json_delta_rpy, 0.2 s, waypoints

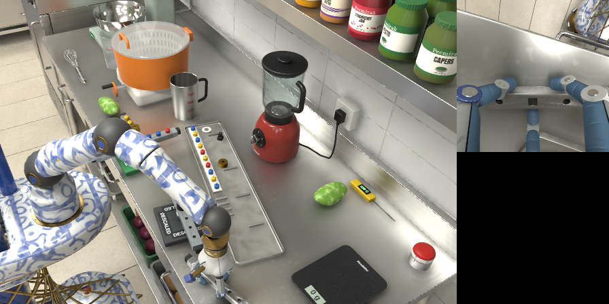R 365 -482 18, 0 -1 -100, 24 97 -1, 51, tips 0 -34 146, 29 17 146, -29 17 146. Base. Camera 27 -1113 1107, 38 65 -65, 87 -49 2

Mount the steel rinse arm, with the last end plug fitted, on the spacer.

{"arm": {"position": {"x": 0.1, "y": -0.1, "z": -0.5}, "grip": 0.33, "thumb": {"thumb_x": 0.0, "thumb_y": 3.5, "thumb_z": 0.0}, "index": {"index_x": -3.0, "index_y": -1.5, "index_z": 0.0}, "middle": {"middle_x": 2.5, "middle_y": -1.5, "middle_z": 0.0}}, "base": {"forward": 0.0, "left": -0.1, "turn_left": 0.0}}
